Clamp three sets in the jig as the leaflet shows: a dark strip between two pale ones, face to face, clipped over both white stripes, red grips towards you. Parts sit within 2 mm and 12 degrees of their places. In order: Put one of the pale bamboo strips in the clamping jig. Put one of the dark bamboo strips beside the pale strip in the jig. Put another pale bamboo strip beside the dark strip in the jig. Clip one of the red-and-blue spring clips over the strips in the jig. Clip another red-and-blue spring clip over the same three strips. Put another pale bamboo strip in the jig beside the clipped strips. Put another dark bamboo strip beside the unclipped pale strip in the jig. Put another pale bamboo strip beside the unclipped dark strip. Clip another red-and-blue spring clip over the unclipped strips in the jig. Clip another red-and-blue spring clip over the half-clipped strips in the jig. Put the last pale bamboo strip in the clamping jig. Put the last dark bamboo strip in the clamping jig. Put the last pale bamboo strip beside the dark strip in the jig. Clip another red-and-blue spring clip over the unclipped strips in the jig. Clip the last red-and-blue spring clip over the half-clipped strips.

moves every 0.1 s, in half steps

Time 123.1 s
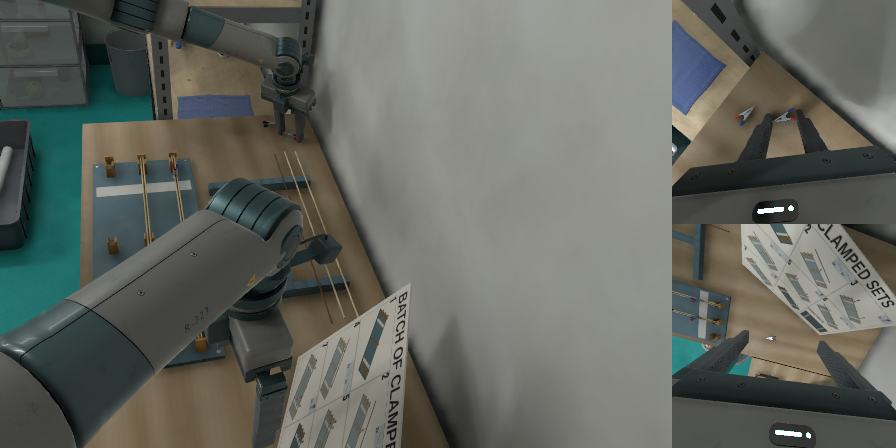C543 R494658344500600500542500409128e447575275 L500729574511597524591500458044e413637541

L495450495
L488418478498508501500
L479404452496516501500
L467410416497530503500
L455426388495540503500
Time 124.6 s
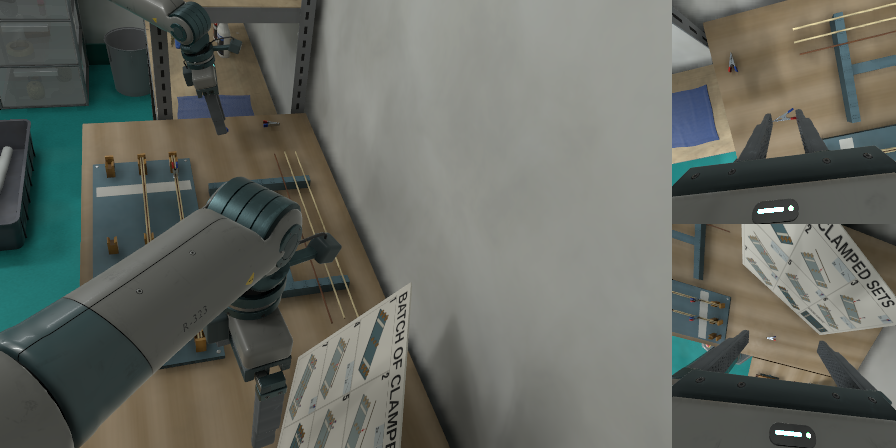C543 R494657344500600500542500409128e447575275 L455713552524597504519500402044e362629573

L419564559501532496500
L450566536501520498500
L477552516
L491534505
hold
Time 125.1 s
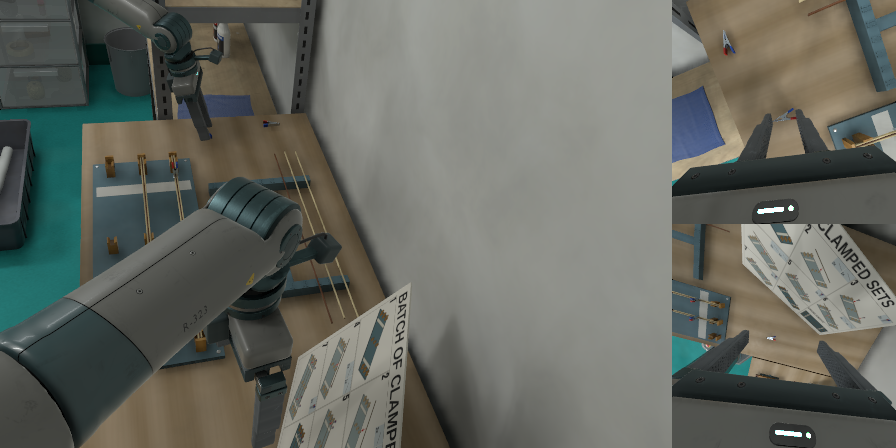C543 R494657344500600500542500409128e447575275 L447724558526597502507500400044e351628575

hold
hold
hold
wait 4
L500498500
hold
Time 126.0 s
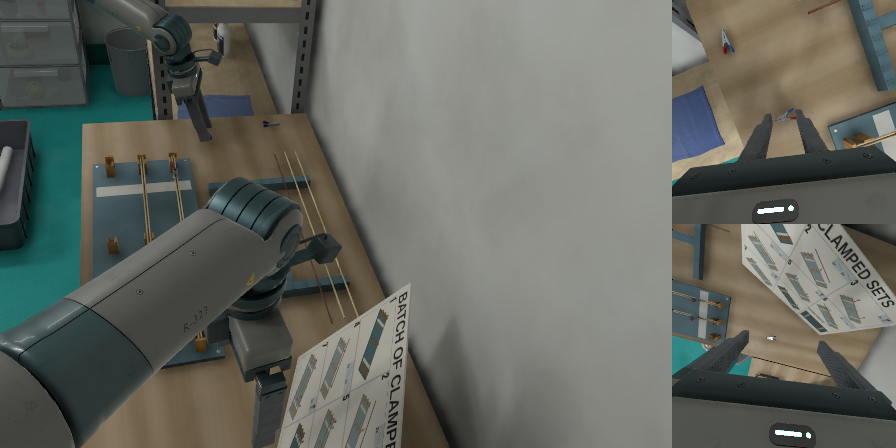C543 R494657344500600500542500409128e447575275 L446724558526597502507500400044e351628575

hold
hold
L498506501
L498512501
L498518501
L498520501
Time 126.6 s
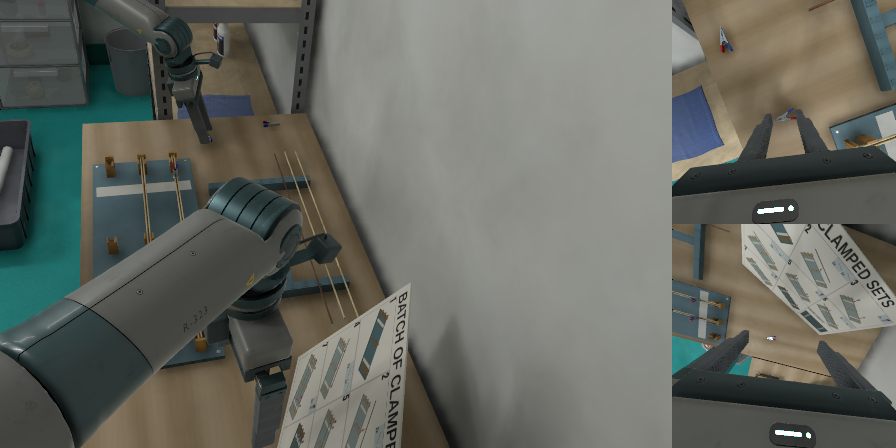C543 R494657344500600500542500409128e447575275 L447727558526597502507500400044e352629574

L498518501
L500514500
L500510500
hold
L498502499
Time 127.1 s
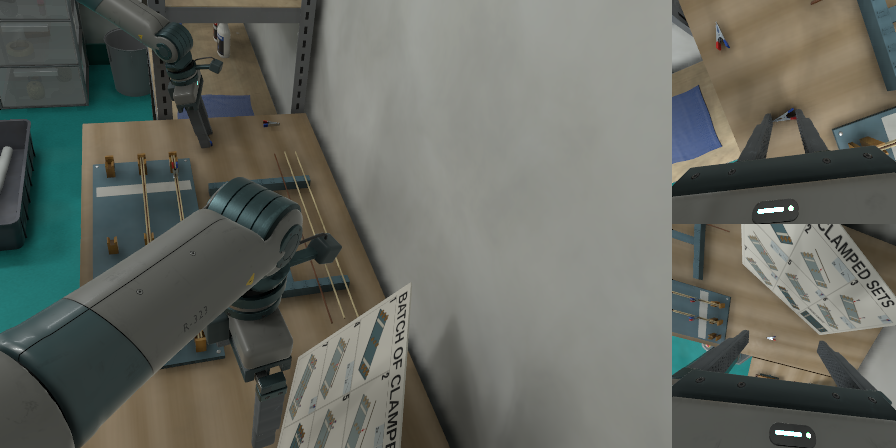C543 R494657344500600500542500409128e447575275 L447729558526597502507500400044e353631574

hold
hold
L498498501500500500518
hold
hold
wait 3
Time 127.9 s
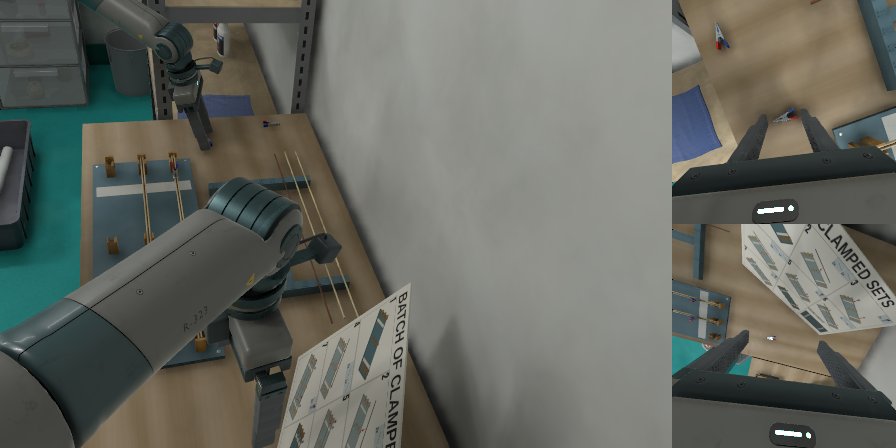C543 R494657344500600500542500409128e447575275 L447729558526597502507500400062e353631574

L496474499500502500500
L486448495502506501500
L461422488512520507500
L429410475523536515474
L401414462533554522500
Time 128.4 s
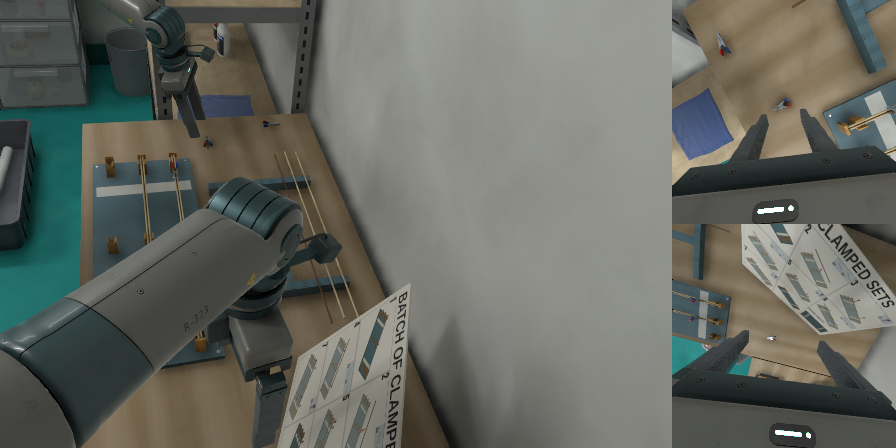C543 R494657344500600500542500409128e447575275 L440717556522597507494508401044e349625576

L385422458537564529500e480452518
L397440461538570535500e503466512
L422452471535570538500e532480504
L462472483534570543500e567498496
L500488494531570546500
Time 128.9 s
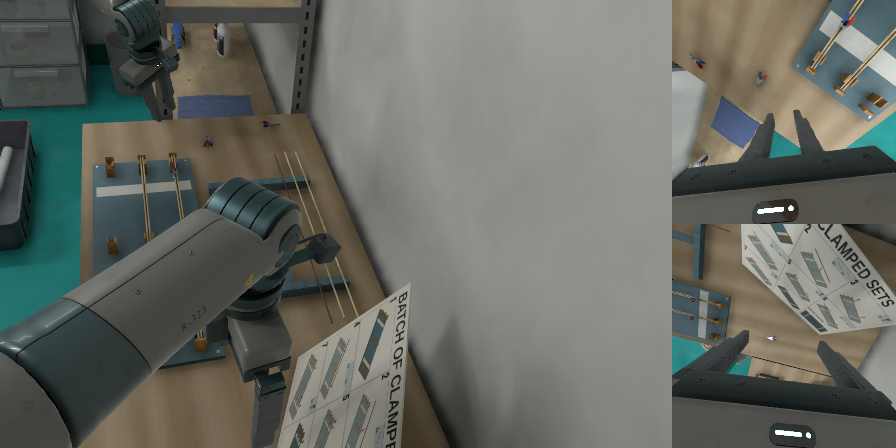C543 R494657344500600500542500409128e447575275 L423706549506596526443524421036e350619578

L545508507529570548500
L581524518526570551500
L608538525525568553500
L615548529520562553500
L591560523515546540500
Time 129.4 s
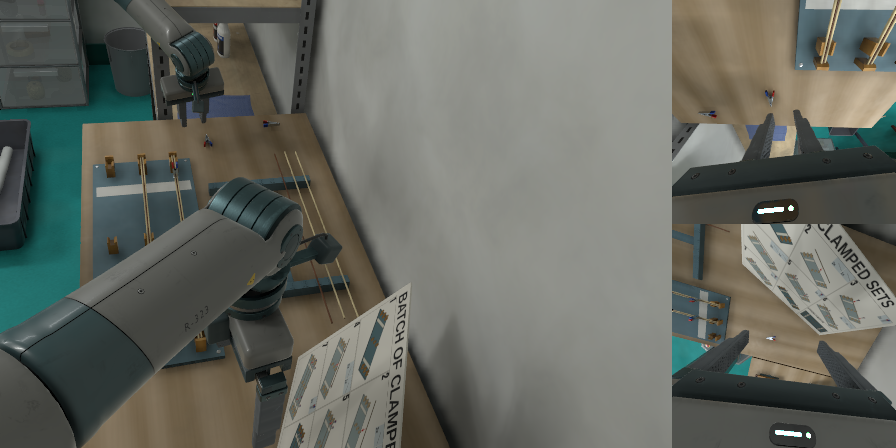C543 R495658344500600500542500409128e447574275 L442713554488589544408506462036e380624570

L558566516509530525500
L525556508505514511500
L507536502
L501518502
L498506501
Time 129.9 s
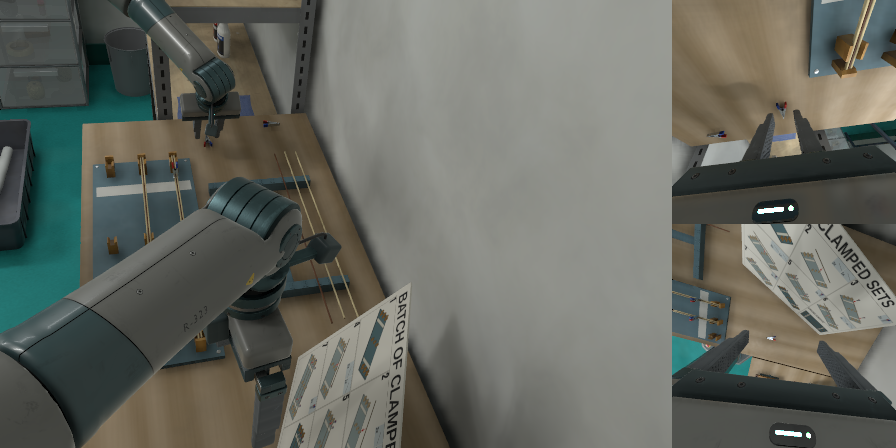C543 R494657344500600500542500409128e447575275 L447722555485587548404500471036e391628563

hold
hold
hold
hold
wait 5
L499508502500502500500
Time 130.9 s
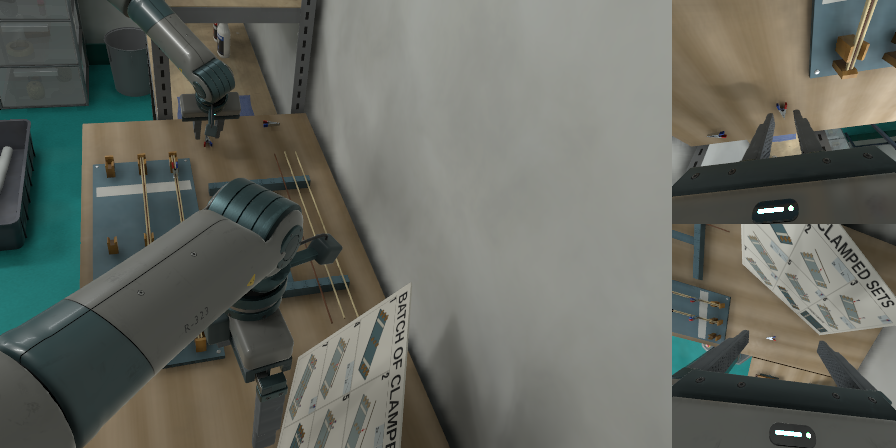C543 R494658344500600500542500409128e447575275 L447722555485587548404500471036e391628563

L501518502
L500526500500504500500
L500526500
L498524501
L498520501
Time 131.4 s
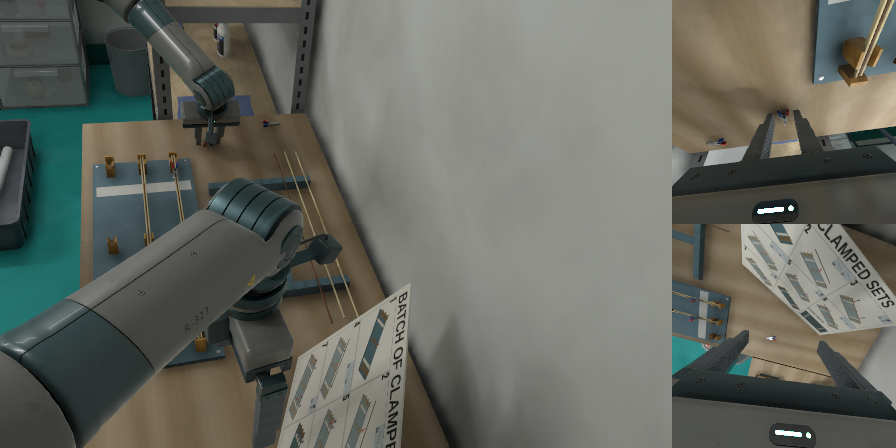C543 R494658344500600500542500409128e447575275 L448728555486587548404500472036e392631561

L498514499
hold
L498502501
L498500501500500500472
hold
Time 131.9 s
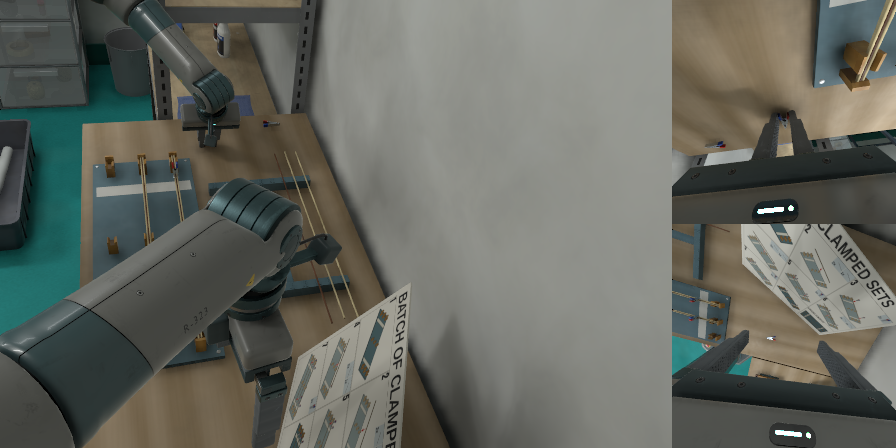C543 R494658344500600500542500409128e447575275 L448729555486587548404500473010e392632561

hold
hold
hold
L499500502499500498497
L499500502499500498505
hold
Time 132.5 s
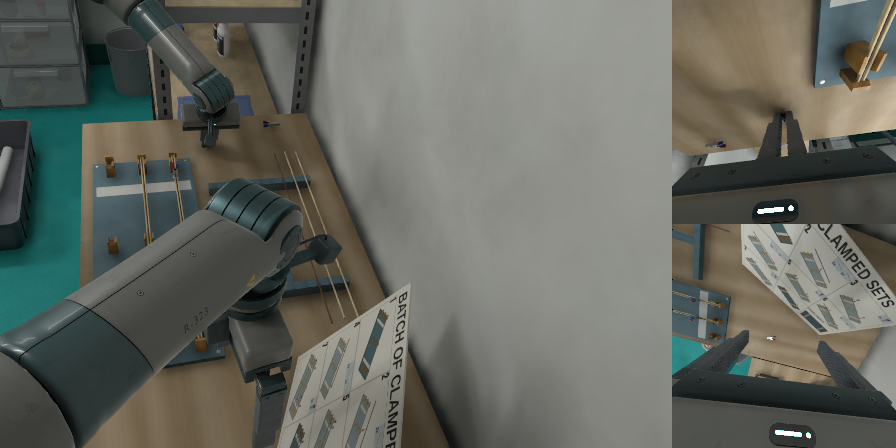C543 R494658344500600500542500409128e447575275 L448729555486587548404500472009e392632561

L499500502500500500500
hold
hold
hold
hold
L496478501
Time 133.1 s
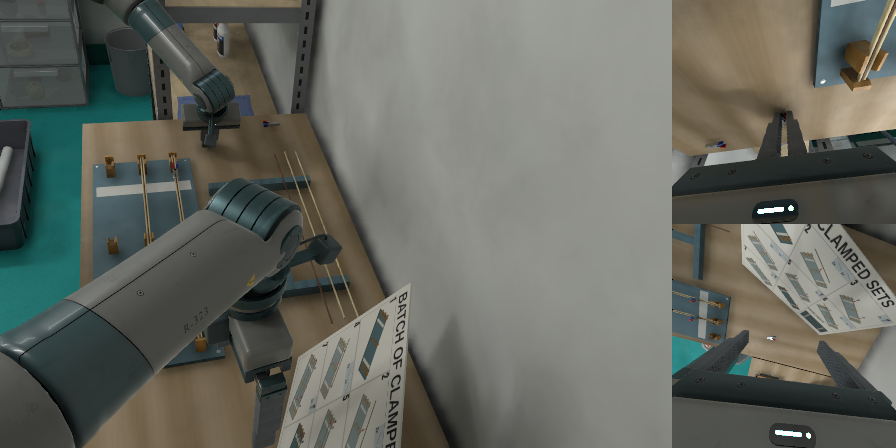C543 R494658344500600500542500409128e447575275 L448729555486587548404500472010e392632561

L495452497498500499500
L489424482484500494500
L478414463468500490500
L464430443448500485500
L456452427435500482500
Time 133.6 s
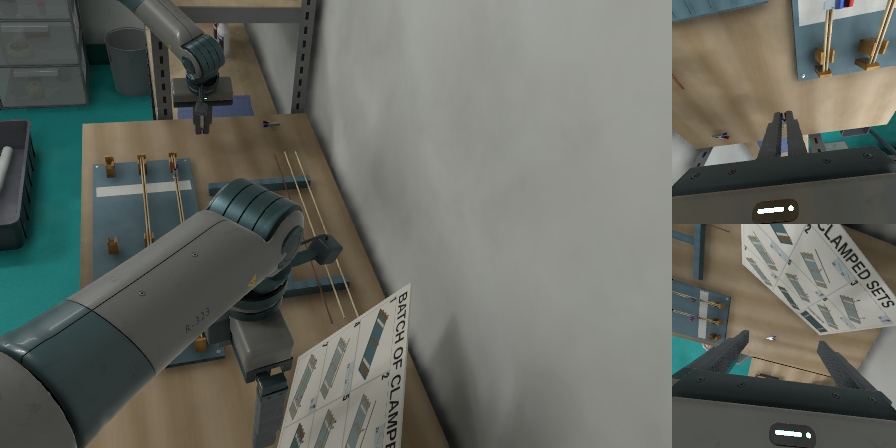C543 R494658344500600500542500409128e447575275 L444715548492595531404501473010e383624569

L451470416426500480500
L451476412423500477500
L453474411423498477500
L453472409422498478500
L453470409422498478500
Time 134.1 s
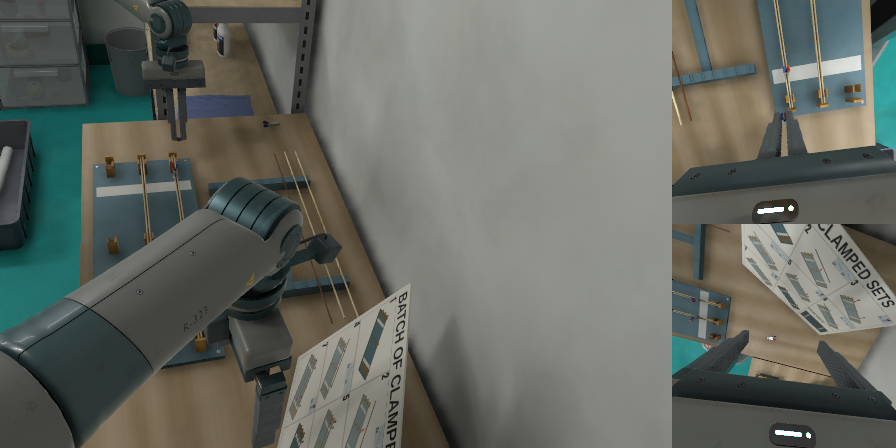C543 R494657344500600500542500409128e447575275 L434710530506597477404500472009e358620577

L453468411421500476500
L452464413423500475500
L453462415423498475500
L453464417423498477500
L455474425426498478500
